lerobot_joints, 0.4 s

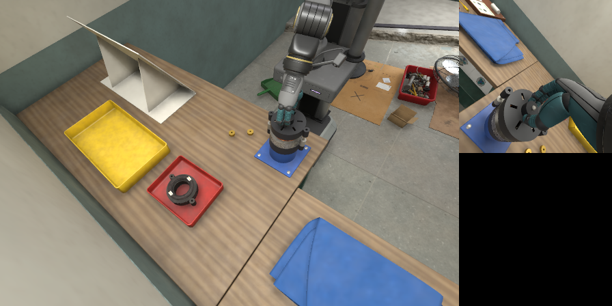R joints -23 19 -4 77 -8 49 19, 564 177 968, -3 4 -100, 100 9 -3, 20, tips 12 20 104, 20 53 105, 5 52 105. Torso joints 402. Base. Camera 928 333 1420, -37 -40 -84, -62 78 -10
{"j1.pos": -22.9, "j2.pos": 19.3, "j3.pos": -3.6, "j4.pos": 77.0, "j5.pos": -7.5, "j6.pos": 49.0, "j7.pos": 18.9, "grip.pos": 25, "thumb_x.pos": 12.4, "thumb_y.pos": 19.6, "thumb_z.pos": 104.0, "index_x.pos": 19.6, "index_y.pos": 52.9, "index_z.pos": 105.5, "middle_x.pos": 5.2, "middle_y.pos": 52.2, "middle_z.pos": 105.3, "t1.pos": 401.8, "forward.pos": 0.0, "left.pos": 0.0, "turn_left.pos": 0.0}

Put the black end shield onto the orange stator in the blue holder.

{"j1.pos": -23.0, "j2.pos": 19.5, "j3.pos": -3.7, "j4.pos": 78.8, "j5.pos": -7.7, "j6.pos": 47.0, "j7.pos": 19.3, "grip.pos": 7, "thumb_x.pos": 14.5, "thumb_y.pos": 40.2, "thumb_z.pos": 97.5, "index_x.pos": 17.9, "index_y.pos": 41.4, "index_z.pos": 101.5, "middle_x.pos": 4.8, "middle_y.pos": 43.7, "middle_z.pos": 101.8, "t1.pos": 401.9, "forward.pos": -0.1, "left.pos": -0.2, "turn_left.pos": 0.0}
